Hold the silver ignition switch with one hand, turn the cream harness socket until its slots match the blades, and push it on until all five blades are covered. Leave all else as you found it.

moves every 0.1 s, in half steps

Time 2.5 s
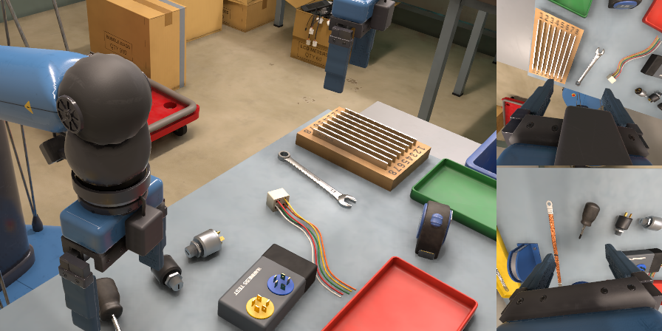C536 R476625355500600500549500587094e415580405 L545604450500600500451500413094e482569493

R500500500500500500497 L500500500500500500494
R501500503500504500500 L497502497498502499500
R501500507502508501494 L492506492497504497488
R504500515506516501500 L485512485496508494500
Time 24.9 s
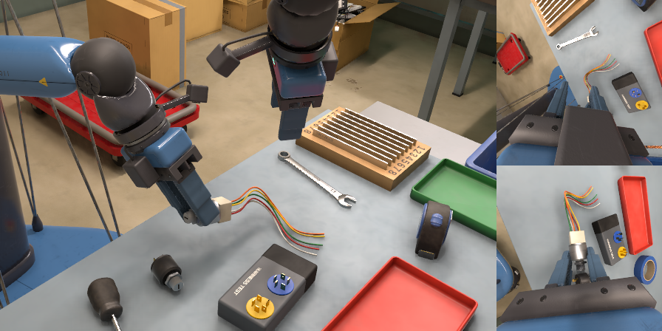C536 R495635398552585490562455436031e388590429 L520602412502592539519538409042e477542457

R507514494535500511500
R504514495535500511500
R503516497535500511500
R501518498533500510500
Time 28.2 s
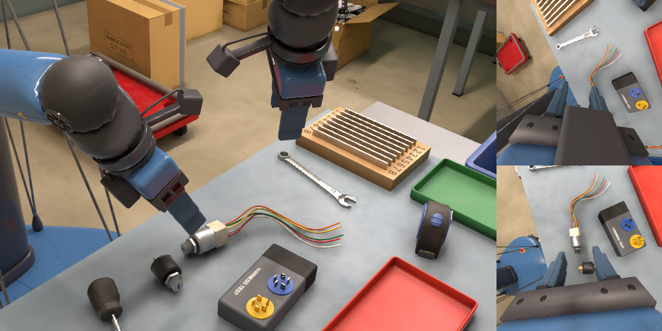C536 R489628392541587527565493425050e399588420 L520602412502592539519538409042e477542457

done
